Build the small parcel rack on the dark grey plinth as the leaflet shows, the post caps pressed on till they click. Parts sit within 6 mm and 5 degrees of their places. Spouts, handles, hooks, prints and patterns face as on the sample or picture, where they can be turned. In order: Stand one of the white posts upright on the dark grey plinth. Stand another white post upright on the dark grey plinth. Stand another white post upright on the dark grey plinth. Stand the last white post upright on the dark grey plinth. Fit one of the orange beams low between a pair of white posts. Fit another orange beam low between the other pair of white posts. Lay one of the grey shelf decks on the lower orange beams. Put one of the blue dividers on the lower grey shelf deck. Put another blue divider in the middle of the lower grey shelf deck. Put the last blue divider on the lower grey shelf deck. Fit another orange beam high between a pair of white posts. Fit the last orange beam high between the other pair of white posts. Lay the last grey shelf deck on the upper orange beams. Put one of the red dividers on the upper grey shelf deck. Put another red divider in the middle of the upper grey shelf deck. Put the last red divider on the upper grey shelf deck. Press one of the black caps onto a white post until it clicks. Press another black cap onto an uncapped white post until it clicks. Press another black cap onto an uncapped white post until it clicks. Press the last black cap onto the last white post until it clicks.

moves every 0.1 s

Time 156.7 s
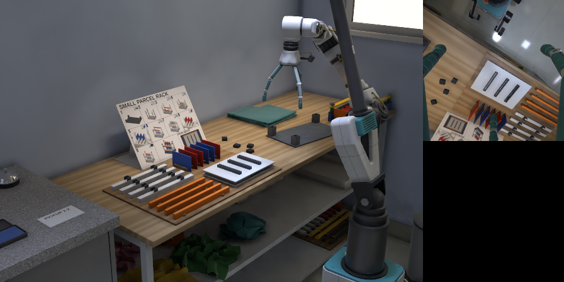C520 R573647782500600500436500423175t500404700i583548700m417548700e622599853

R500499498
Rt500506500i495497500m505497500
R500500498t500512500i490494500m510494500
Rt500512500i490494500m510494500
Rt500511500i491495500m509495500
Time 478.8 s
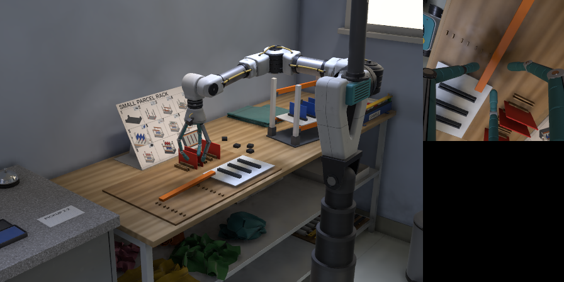C520 R479697748501600500427501569057t500465700i530518699m470518700e559609791

R476547479
R481544483501498501500
R488535489
R494525494
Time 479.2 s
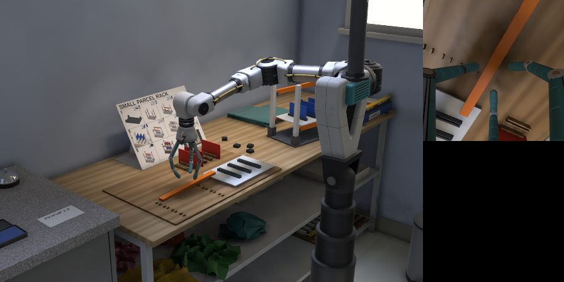C520 R472712742501600500426501567058t500465700i531518699m469518700e552619781

R499513498
R501506499
hold
hold
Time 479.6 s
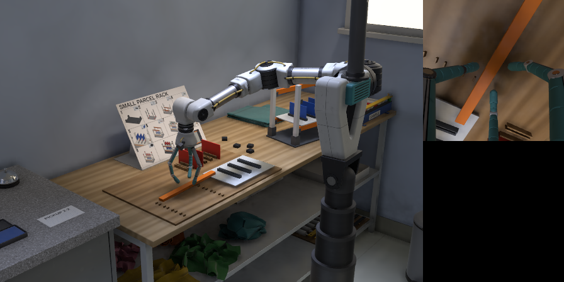C520 R472716742500600500425500567058t500465700i531518699m469518700e552621781

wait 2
R500500500
R501502500
R501504500500501500500
R501506499
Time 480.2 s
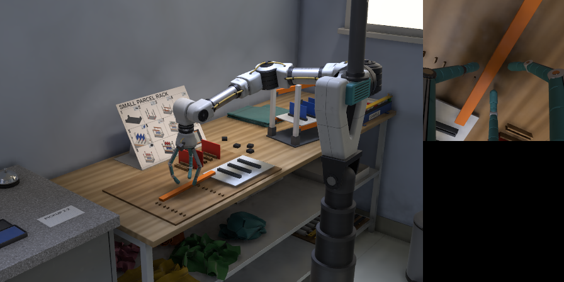C520 R472717742500600500426500567058t500465700i531518699m469518700e552622781

R500506499
R500506499
R500506499
R501506499
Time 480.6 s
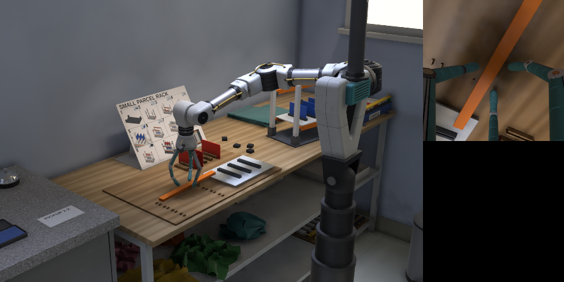C520 R472719742500600500426500567058t500465700i531518699m469518700e552623780

R501505498
R501503498
R500501499
R500500499
hold
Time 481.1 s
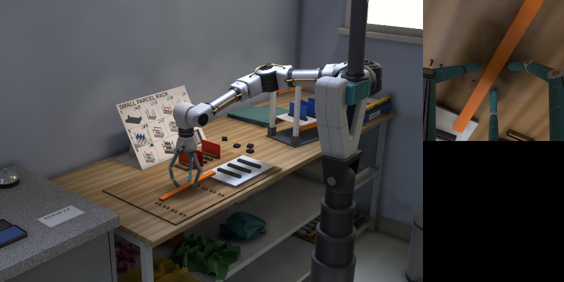C520 R472721742500600500426500567058t500465700i531518699m469518700e552624780

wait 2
Rt500504500i498498500m503498500
Rt500509500i493496500m507496500
Rt500513500i490494500m511494500
Rt500506500i490494500m510494500
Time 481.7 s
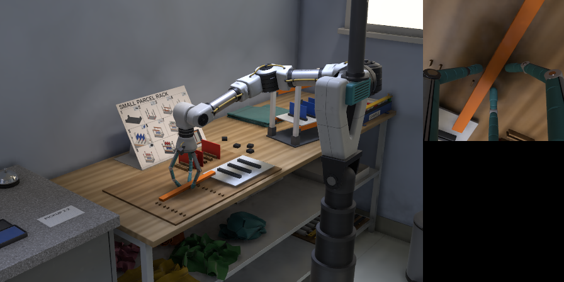C520 R472721742500600500426500567041t500474700i524514699m476514700e552624780

Rt500506500i496498500m505497500
Rt500502500m501499500
Rt500510497i491495497m509494497
Rt500516494i482489493m518489493
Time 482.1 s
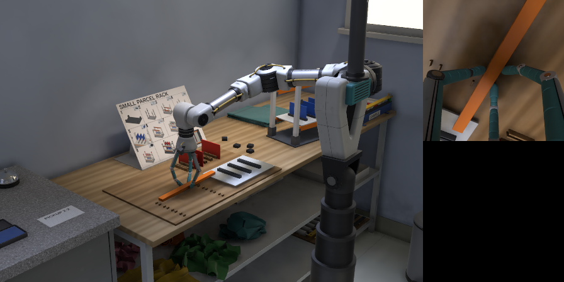C520 R472721742500600500426500567028t500479699i516511699m484511699e552624780

Rt500519493i479487492m522486491
Ri488488495m513487494
Rt500515495i493490496m508489496
Rt500513496i497492498m503491498
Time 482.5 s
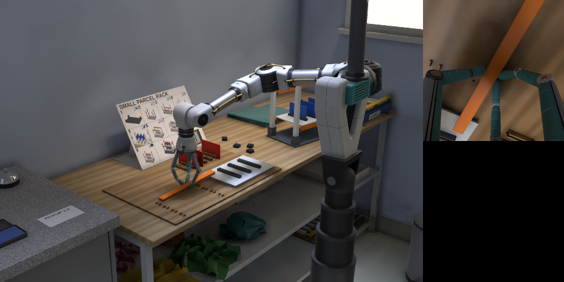C520 R472721742500600500426500567019t500479699i508510696m492510697e552624780

Rt500511497i499493499m501492499
Ri501493499m500492499
Rt500510497i501493499
Rt500505499i500497500m500496500
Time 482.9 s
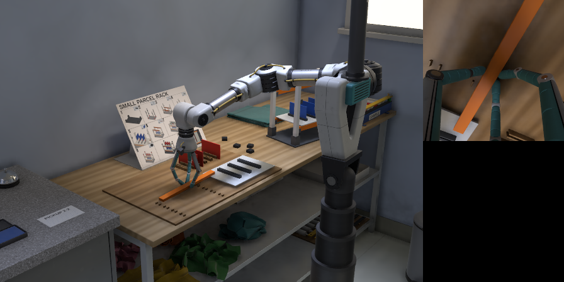C520 R472721742500600500426500567020t500478699i509510697m491511697e552624780

Rt500501500i499500500m501500500
Rt500499500i500501500m499501500
Ri501501500
Rt500498500i502501500m497500500
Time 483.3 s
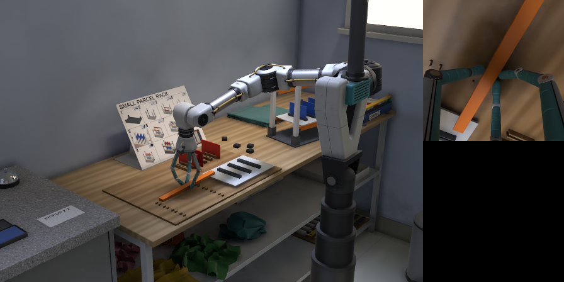C520 R472721742500600500426500567024t500476699i510512697m490512697e552624780

Rm498500500
hold
Rt500501500i501500500
Ri504500500m496501500
R500500499i507500501m493501501
R500501499
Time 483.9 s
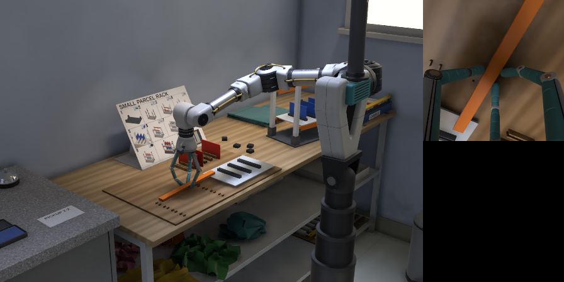C520 R472721742500600500426500567030t500476699i516512698m484513698e552624780

hold
R501501499
hold
hold
Ri500500501
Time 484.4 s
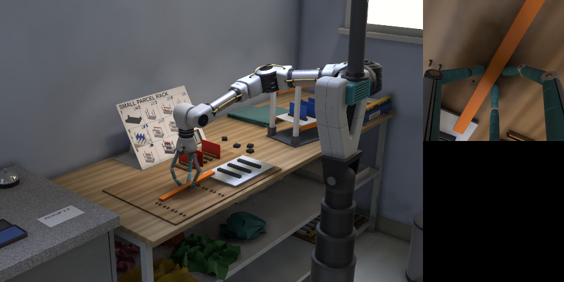C520 R472721742500600500426500567033t500476699i518513699m482513699e552625780

Ri501500501m499500501
Ri502500501m498499501
Rt500502500i500498501m499498501
Rt500503499i497497499m503496499
Rt500511497i487491496m513491496
Rt500518494i478486491m522486491
Rt500521493i480486491m521486491
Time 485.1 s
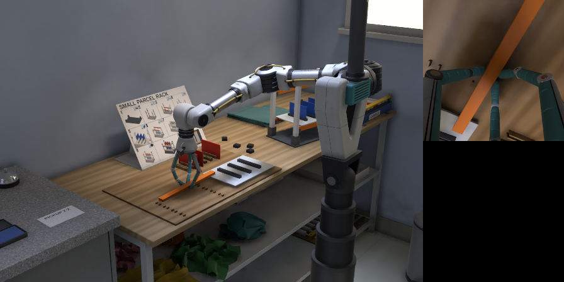C520 R472721742500600500426500567021t500478699i510510697m490510697e552625780

Rt500524492i486486493m514486493
Rt500521494i494486497m505486497
Rt500520494i496486497m503486497
Rt500519495i498485498m501486498
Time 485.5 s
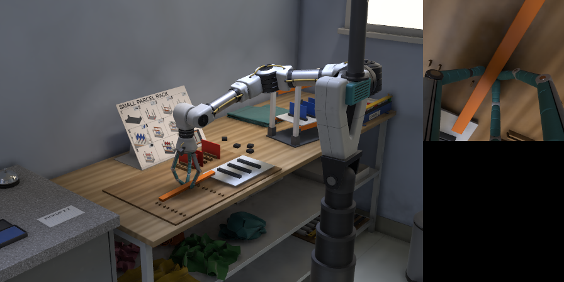C520 R472721742500600500426500567017t500478699i507509696m494509696e552625780

Rt500517495i500486498m499487498
Rt500516495i503488499m497488499
R500495499t500515496i505490500m494490500
R500489499t500514496i505491500m494492500e500492501
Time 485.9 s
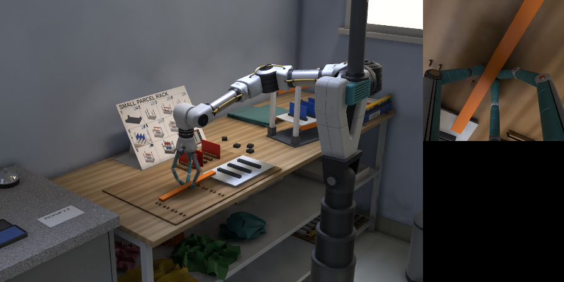C520 R472721742500600500426500567018t500476699i508508697m492508697e552624780

R502476500499501500500i505492500m494492500e500485505
R506461504499503499500t500513497i497495498m503495498e504477511
R514451510497508497500i496494498m505494498e511474520
R522447519495514496500t500514497i496493498e518473529
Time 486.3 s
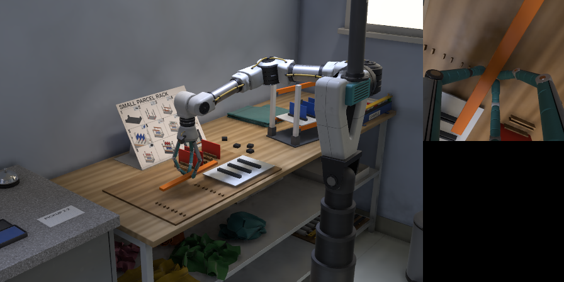C520 R474709744502600498430502571018t500477699i507509697m493509696e554618784

R530451526493519494500e526476536
R534457529492521494500t500512497i498493498m501493499e531480539
R535462530491522494500t500510497i501494499m499494499e533484538
R535466530491522494500t500508498i503495500m497495500
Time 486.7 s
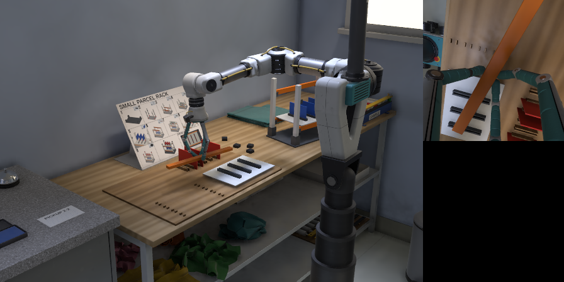C520 R486694754506599488450514585019t500477699i508509697m492510697e564610797

R535469530491522495500t500507498i504496500m496496500
R536472529490522495500i503496500m497495500
R536473530490521496500t500508498i501495500m498494500
R537475530490521496500t500510497i498493498m502492498
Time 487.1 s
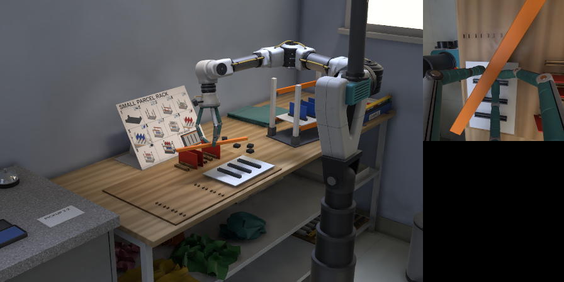C520 R498685764506597475473526593020t500477699i509510697m491509697e578607810

R537476530490521497500t500512497i497493498m504494498e551494531
R537477529490522498500i498494499m503494499
R537478530490522499500t500511497m502495499
R537478529490522499500m501494499
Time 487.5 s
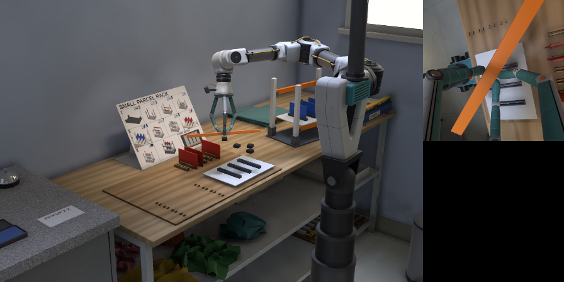C520 R510678773499593463498537593019t500477699i509510697m492510697e597605820

R537479530489522500500t500509498i500495499m500495499
R537480529489522501500t500508498i501496499m498495500
R538481529490521501500t500507498m498496500e568500514
R538481529490521502500i501496500m498496500
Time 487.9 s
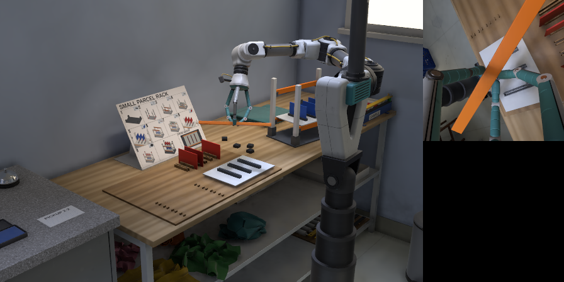C520 R522671783487588453521548585020t500477699i509510697m491510697e619606827

R538481528490521502500t500508498i500495499m499495499
R539482528490522503500t500509498i499495499m501494499
R539483528491522504500
R539484527491522504500i498494499m501494499
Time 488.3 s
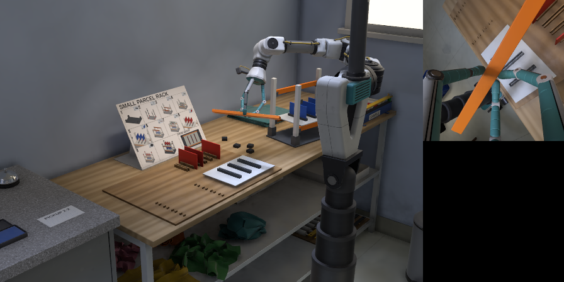C520 R534665793471581449539558571020t500477699i509510697m492510697e643607828

R539484527491521505500
R539484527491521505500i500495499m500495499
R538485526492521506500t500508498i501496500m499496500
R536485524493520506500i502496500m498496500
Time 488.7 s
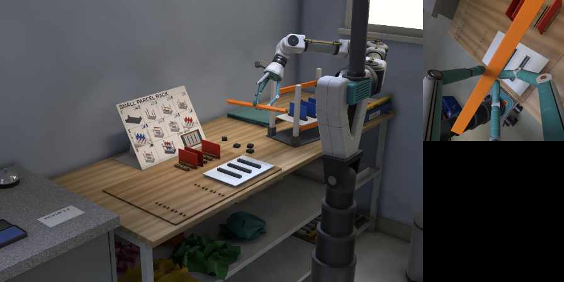C520 R545659803453574451550568554020t500477699i509510697m492510697e667609823

R530488520494517505500
R522491515496513504500t500507498
R514494509497508502500
hold
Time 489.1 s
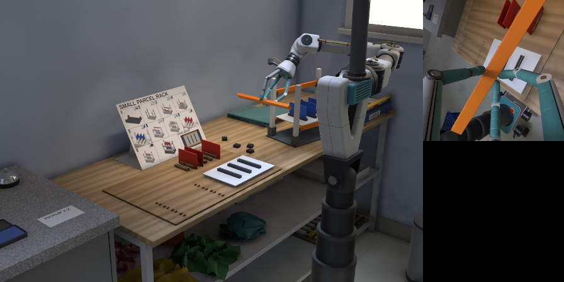C520 R552657808443569455554573542020t500477699i509510697m491510697e681610817

hold
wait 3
R500498498
hold
R499498497
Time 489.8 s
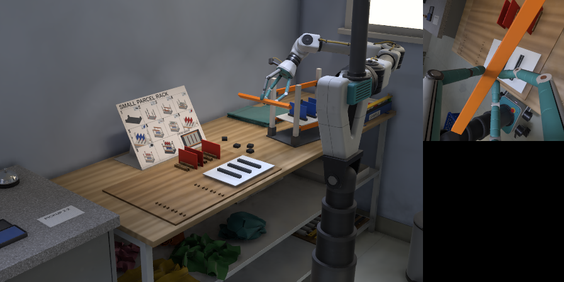C520 R552656809443569455555573542020t500477699i509510697m491510697e682610816

hold
hold
hold
hold
R504498501500503501500
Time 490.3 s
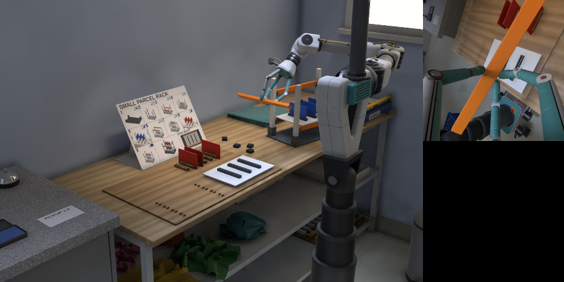C520 R552656808443569455555573542020t500477699i509510697m491510697e681610816

R510496505499505503500
R519493511498510505500
R527490516497515506500
R533489521496519507500
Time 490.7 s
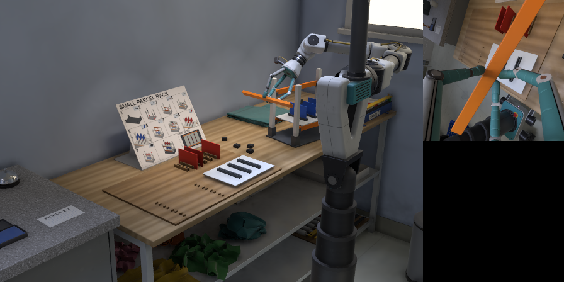C520 R557655812436565459555576535020t500477699i509510697m491510697e690611811

R537488523496521509500
R538488524496521509500e549509456
R538488524497522510500e546511455
R537488524497522510500e541511454
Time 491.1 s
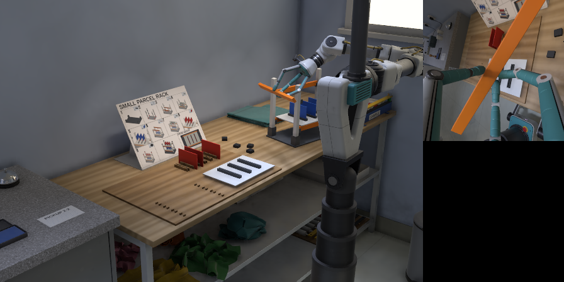C520 R568651822421556474553583518020t500478699i509510697m491510697e706613797

R537488524498522510500e538509452
R537490523498522510500
R537490523499522510500
R537491523500522510500
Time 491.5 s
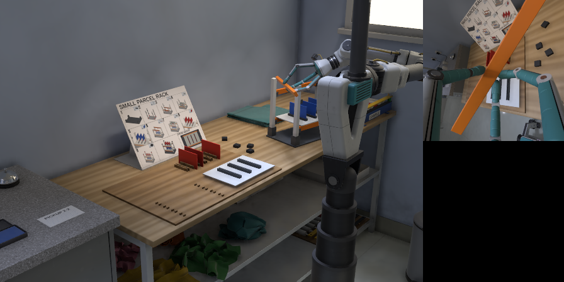C520 R580647832411546495546589502020t500478699i509510697m491510697e718615781

R537491523500522510500
R536491523501522510500e520506455
R535492523502522510500
R534493523502522510500
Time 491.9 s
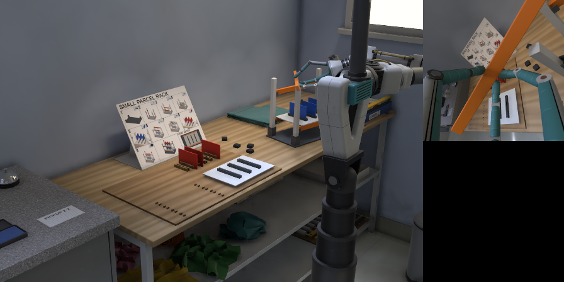C520 R592643842408535519534594493020t500478699i509510697m491510697e726616765

R534494523503522510500
R534494523504522509500t500508498i500495499m499495499e509478468
R533495523504522509500e505465476
R533496523505522509500
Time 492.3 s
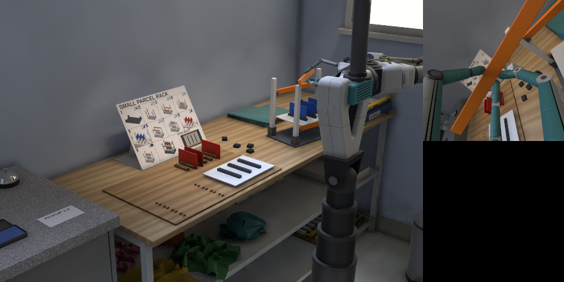C520 R604641852413524543521597489020t500478699i509510697m491510697e729608753

R532497524505522509500t500509497i499494499m501494499e497460493
R532498525506523508500t500510497m502494499e495467500
R531500525507523508500i498493499e495476506
R531503525507523507500t500511497i497492498m503493498e495487511
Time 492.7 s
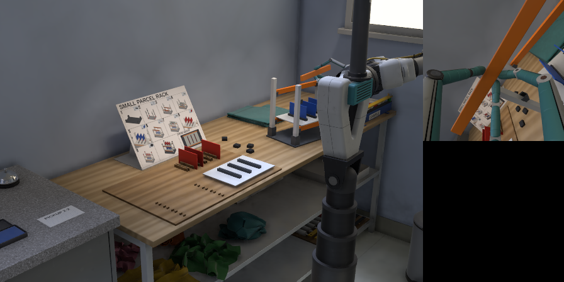C520 R616640862425512565508599492019t500478699i509510697m492510697e728594752

R531506525508522507500i496492498m503492498e495497516
R531511525508522506500i497493498m503493498e495503522
R529517523508521506500e495512526
R523528518506517504500e495522528
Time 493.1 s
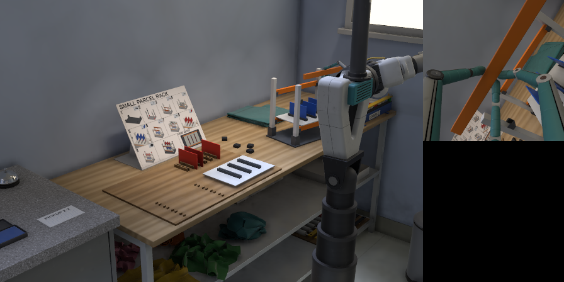C520 R627642870441501581500600498019t500478699i508510697m492510697e726594758

R516539513504512503500e495528529
R508549507503507502500t500510498i498493499m502493499e494529531
R502553503
R499545500i499493499
